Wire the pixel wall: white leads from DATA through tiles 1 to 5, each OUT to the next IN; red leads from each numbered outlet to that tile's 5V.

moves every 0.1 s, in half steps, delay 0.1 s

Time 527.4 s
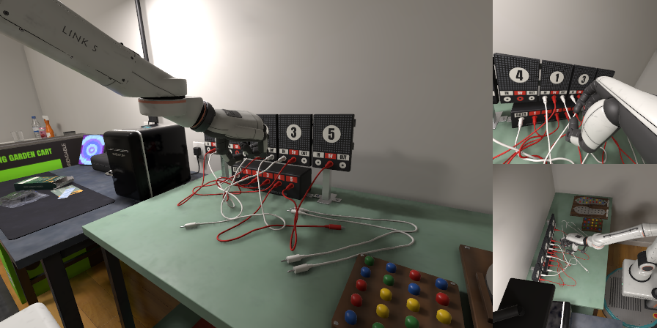C516 R494543408513587547591471529004t525549655i525585656m509562605r486557594l470556585e403457286

R474528481498466499500
R471538479495462504500
R467544477493456507500
R467544474491452509500
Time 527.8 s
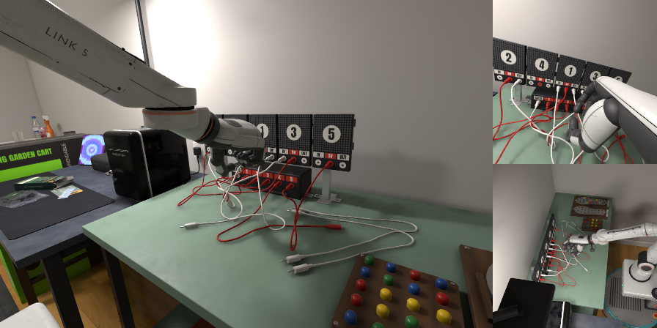C516 R486549403498588547577471557004t525549655i525585656m509562605r486557594l470556585e400458285

R469542475492450511500
R469544478490448515500
R471544479488448516500
R474544481488448516500
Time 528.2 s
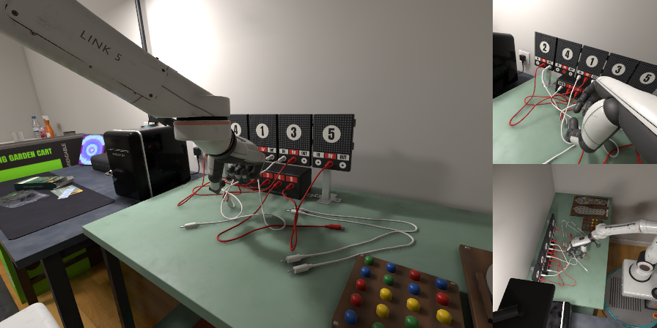C516 R478558396475590537552481583004t525549655i525585656m509562605r486557594l470556585e406457292

R474544484488448516500
R476542485488448516500
R478540486488448516500
R479540488490450515500
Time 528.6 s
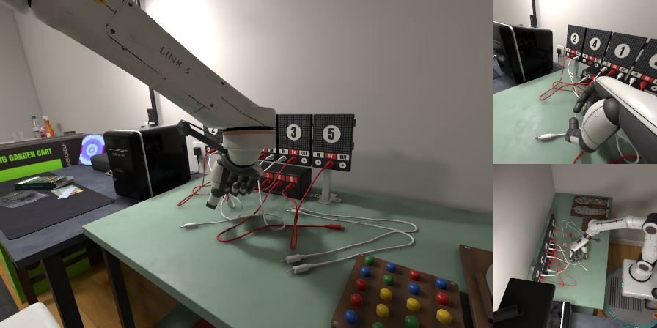C516 R471567391455588515518492598004t525549655i525585656m509562605r486557594l470556585e423459303

R481538492491454513500
R486530492493466510500
R491520496495478507500
R494510498498490503500
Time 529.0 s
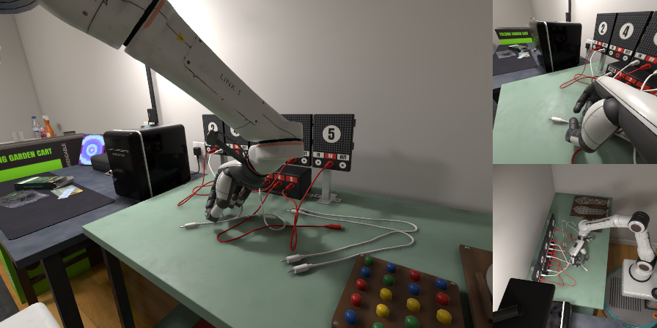C516 R467574387446584493485499599004t525549655i525585656m509562605r486557594l470556585e438465313

hold
R499500502500500500500
hold
R496502499
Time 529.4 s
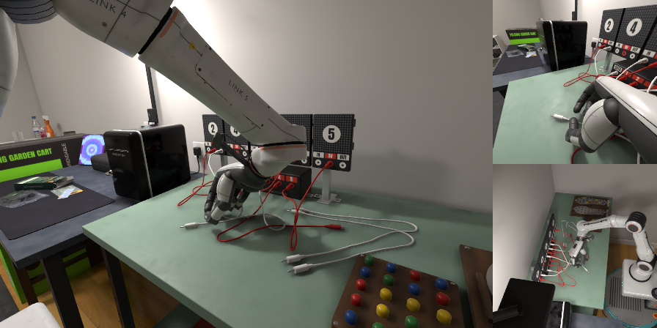C516 R466575386445583489480500598004t525549655i525585656m509562605r486557594l470556585e440466315

R487504498
R476504495500498497500
R461506492501494496500
R454508489502494494500
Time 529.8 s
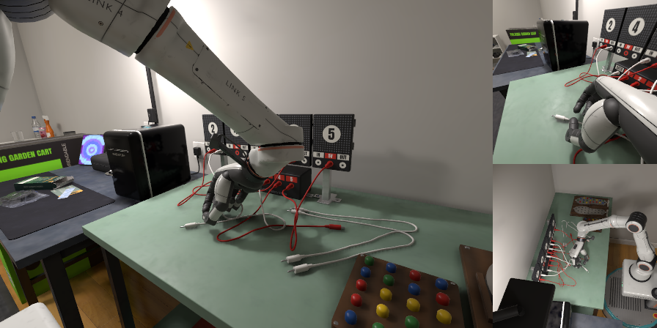C516 R464575386445583489480500598004t525549655i525585656m509562605r486557594l470556585e438466314

R460514491501496496500
R472518495
R484524498500498500500
R491524499
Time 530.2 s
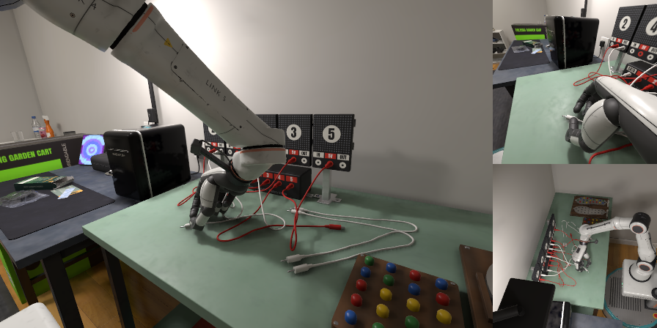C516 R457578384448585487476500597004t525549655i525585656m509562605r486557594l470556585e434464313

R496520499
R497514500
R496514499
Rt498500501
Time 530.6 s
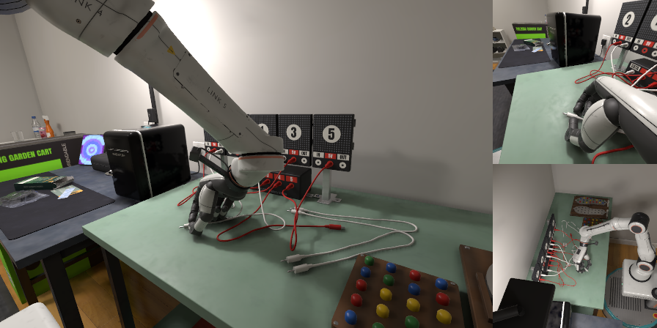C516 R456581384449585487476500597003t526549654i525584656m509562605r486557594l470556585e435464314

Rt497500501
Rl501499500
R496512499t497497501i499504501
R494508498t496496501
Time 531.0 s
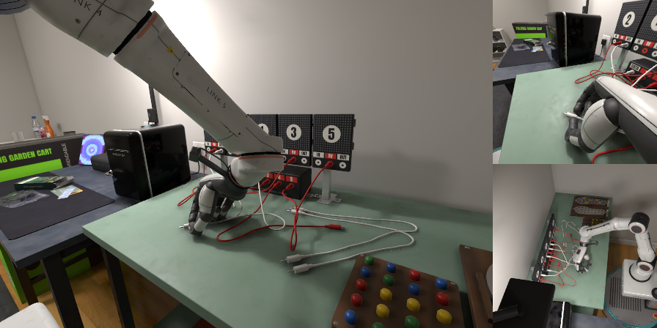C516 R456581384449585487476500597003t526549654i526584656m509562605r486557594l470556585e435464314

R494506498i499505502l501500499
R491502499t496495502i499505502
hold
R494506498t498495502
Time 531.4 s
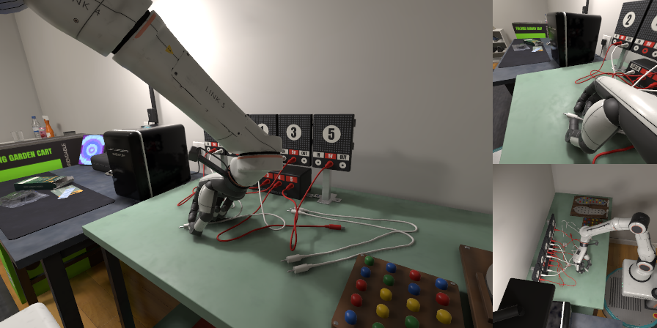C516 R456580384449585487476500597006t524548654i525587656m509562605r486557594l470555585e434464313

R495510497
hold
hold
Rt500500501i500498500
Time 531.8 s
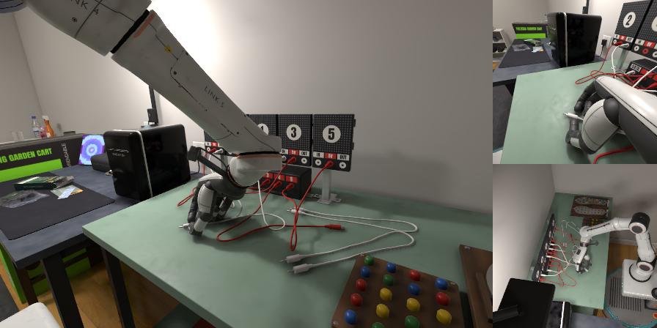C516 R455580384449585487476500597008t523546654i525589657m509562605r486557594l470555584e434464313

Rt501504501i501495500
Rl499500500
Ri501495500
Rt500502501i500495500
Ri500495500
